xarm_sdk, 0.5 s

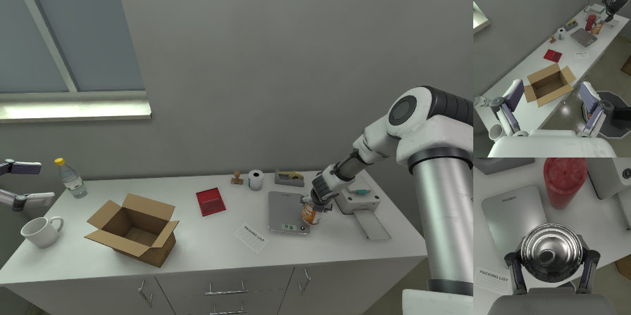R 567 -465 114, 33 -25 -91, -59 -80 0, 74. L 550 277 456, 46 -68 -58, -87 -48 -12, 96. Camera 140 -24 764, 76 -22 -61, -27 -96 0
right.set_servo_cartesian([566.7, -465.1, 113.9, 179.7, -24.6, -36.3])
right.set_gripper_position(658)
left.set_servo_cartesian([550.2, 276.5, 456.2, -168.2, -53.9, -70.5])
left.set_gripper_position(850)

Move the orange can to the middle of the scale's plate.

right.set_servo_cartesian([659.4, -413.9, 102.8, 180.0, -25.0, -27.6])
right.set_gripper_position(463)
left.set_servo_cartesian([549.2, 277.5, 456.5, -168.1, -54.0, -70.6])
